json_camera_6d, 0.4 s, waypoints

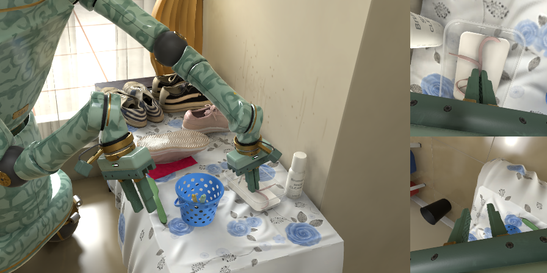R -124 141 1080, 34 90 28, -75 8 66, 30. L 126 130 1390, 14 83 54, -84 39 -37, 2. Camera 903, 7 -83 -55
{"right": {"position": [-0.124, 0.141, 1.080], "rotation": [-0.568, 0.437, -0.698, -0.749, 0.077, 0.658], "gripper": 0.030}, "left": {"position": [0.126, 0.130, 1.390], "rotation": [0.519, 0.404, -0.753, -0.843, 0.387, -0.374], "gripper": 0.002}}

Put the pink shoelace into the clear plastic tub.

{"right": {"position": [-0.124, 0.140, 1.080], "rotation": [-0.568, 0.436, -0.698, -0.749, 0.077, 0.658], "gripper": 0.030}, "left": {"position": [0.117, 0.134, 1.388], "rotation": [0.444, 0.424, -0.789, -0.886, 0.335, -0.319], "gripper": 0.000}}
